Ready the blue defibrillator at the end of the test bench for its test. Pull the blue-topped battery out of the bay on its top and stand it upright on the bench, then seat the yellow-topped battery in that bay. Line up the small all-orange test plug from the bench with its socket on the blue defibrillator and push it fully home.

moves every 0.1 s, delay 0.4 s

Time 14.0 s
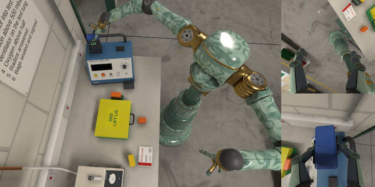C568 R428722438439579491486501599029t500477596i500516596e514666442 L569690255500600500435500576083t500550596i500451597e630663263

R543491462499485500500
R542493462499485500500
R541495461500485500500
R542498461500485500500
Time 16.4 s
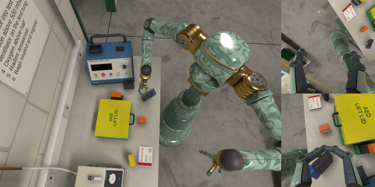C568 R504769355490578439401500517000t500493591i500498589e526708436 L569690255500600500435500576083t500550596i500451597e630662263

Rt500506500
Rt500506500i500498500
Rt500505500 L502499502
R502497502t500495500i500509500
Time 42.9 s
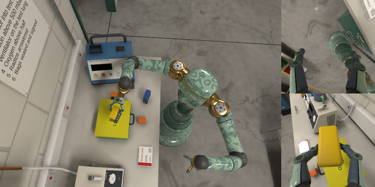C568 R465728323464562430411500546028t500482595i500521596e492736407 L570761255500600500435500576083t500550596i500451597e627744260

R483492551500513500500
R483494550500513500500
R483495550500513501500
R483496550500513501500
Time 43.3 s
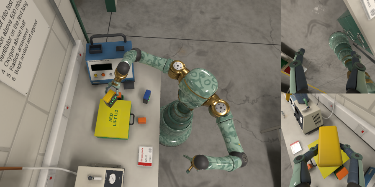C568 R457723345452562438421500562028t500482595i500521596e496735420 L570761255500600500435500576083t500550596i500451597e627744260

R483497550500513500500
R483497550500513500500
R483498550500513500500
R483498550501513500500
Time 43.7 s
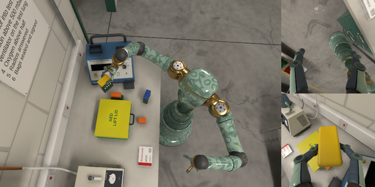C568 R450721367440561448435500576028t500482595i500521596e503735430 L569761255500600500435500576083t500550596i500451597e627744260

R484499550501512500500
R484499550500512500500
R483499550500513500500
R483499550500513501500
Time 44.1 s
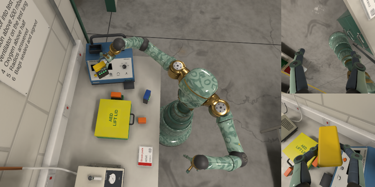C568 R442720389432562461451500587028t500482595i500521596e508735437 L569761255500600500435500576083t500550596i500451597e627744260

R483500549500513501500
R484500549500513500500
R484501548500513500500
R485502545500512500500
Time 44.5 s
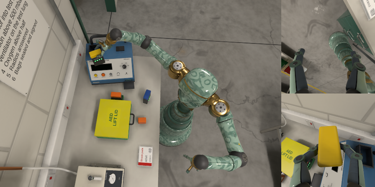C568 R434721411426562475468500595028t500482595i500521596e511735439 L569761255500600500435500576083t500550596i500451597e627744260

R489506535501508500500
R494509524501505500500
R498506512
hold
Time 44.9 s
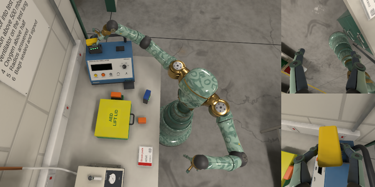C568 R426722433422562489486500599028t500482595i500521596e509735437 L569761255500600500435500576083t500550596i500451597e627744260

hold
hold
hold
hold
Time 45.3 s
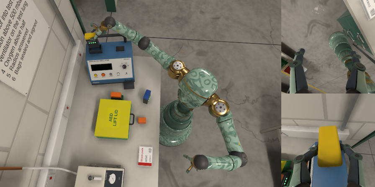C568 R423726442422562495493500600028t500482595i500521596e508735437 L569761255500600500435500576083t500550596i500451597e627744260

R503498499
R503498497
hold
R503498499
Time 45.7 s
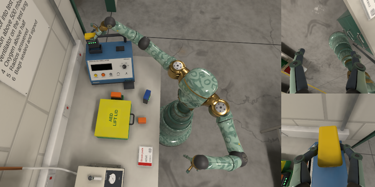C568 R423726442422562495493500600028t500482595i500521596e508735437 L569761255500600500435500576083t500550596i500451597e627744260

hold
hold
R502502500500500501500
R502507500
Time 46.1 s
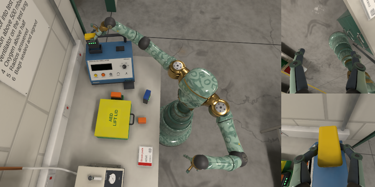C568 R423726441422562495493500600028t500482595i500521596e508735437 L569761255500600500435500576083t500550596i500451597e627744260

R502510500
R502512499
R503515499
R503516500
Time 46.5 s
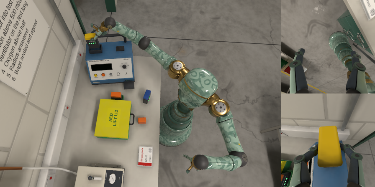C568 R423727441422562495493500600028t500482595i500521596e510735438 L569761255500600500435500576083t500550596i500451597e627744260

R503513501
R502510500e505504504
R502507499e501504501
R502504499
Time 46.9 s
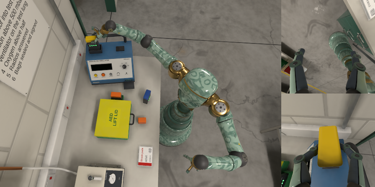C568 R423733441421562495493499600028t500482595i500521596e514735442 L569761255500600500435500576083t500550596i500451597e627744260

hold
R502500501
hold
hold
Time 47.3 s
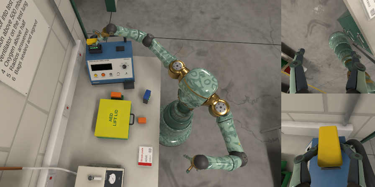C568 R423738441421562494493500600028t500482595i500521596e516736444 L569761255500600500435500576083t500550596i500451597e627744260

R502501501t500517493i500473489
Rt500501500i500499500
Rt500498500i500502500
Rt500497500i500504500
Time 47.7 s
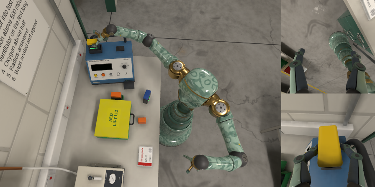C568 R423738441421561494493500600028t500482595i500521596e516736443 L570761255500600500435500576083t500550596i500451597e627744260

Rt500490500i500510500
Rt500483500i500513500
Rt500486500i500510500
Rt500493500
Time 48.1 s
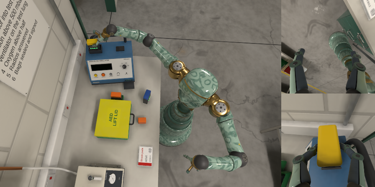C568 R423739441421562494493500600034t500478596i500524596e516736444 L570761255500600500435500576083t500550596i500451597e627744260

Rt500499500
hold
hold
hold
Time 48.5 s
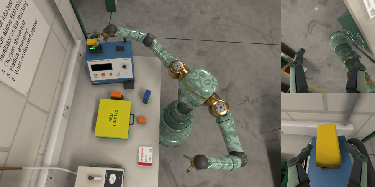C568 R423739441421562495493500600062t500463596i500535596e516736444 L569761255500600500435500576083t500550596i500451597e627744260

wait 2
R502487499t500501500i500499500
R504474496
R511467487500501498500
R520466476500501496500
R527475467500501495500
R531487462500501495500
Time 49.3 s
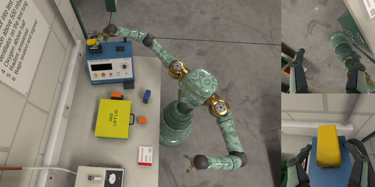C568 R424735441421562495493500600061t500464596i500535596e514736442 L569761255500600500435500576083t500550596i500451597e627744260

R533501461501500494500
R533510460501500494500
R532516460500501494500
R531519461500500494500
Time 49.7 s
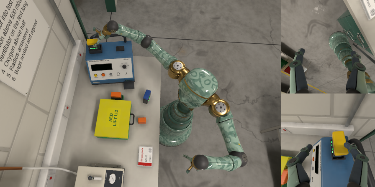C568 R432724429425566495494500600060t500464596i500535596e513735441 L569761255500600500435500576083t500550596i500451597e627744260

R531520462500500494500
R531521462500500494500
R530522462500501494500
R530522462500501494500
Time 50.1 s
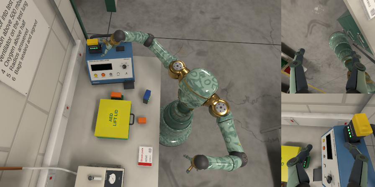C568 R445729412431573497495500600060t500464596i500535596e516735444 L570761255500600500435500576083t500550596i500451597e627744260

R530522462500500494500
R529523463501500494500
R529524464501501494500
R529524464500501494500
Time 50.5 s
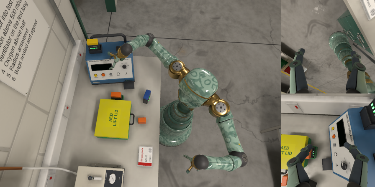C568 R457739395438578497495500600060t500464596i500535596e514735442 L570761255500600500435500576083t500550596i500451597e627744260

R529524463500500494500e479506474 Le499500499
R529524463500500494500
R529524464500501494500
R529525464500501494500
